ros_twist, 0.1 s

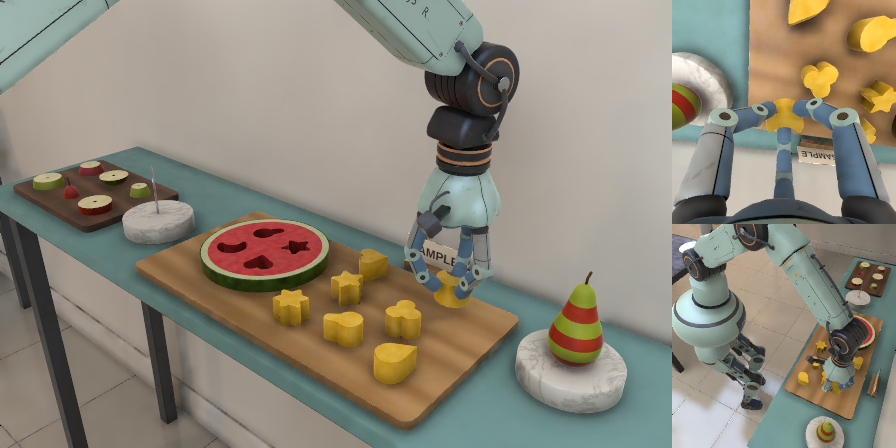R 456 -367 90, 0 1 -100, 69 72 1, 24, tips 0 -19 146, 17 10 146, -18 11 146. Base. Camera -213 -426 489, 86 27 -44, 29 -96 0

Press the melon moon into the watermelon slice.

twist: {linear: {x: 0.055, y: 0.180, z: 0.006}, angular: {x: -0.01, y: -0.03, z: 0.29}}
gripper: {position: 0.009}
thumb: {thumb_x: 0.000, thumb_y: 0.000, thumb_z: 0.000}
index: {index_x: 0.000, index_y: 0.000, index_z: 0.000}
middle: {middle_x: 0.000, middle_y: 0.000, middle_z: 0.000}
cmd_vel: {linear: {x: 0.000, y: 0.000}, angular: {z: 0.00}}
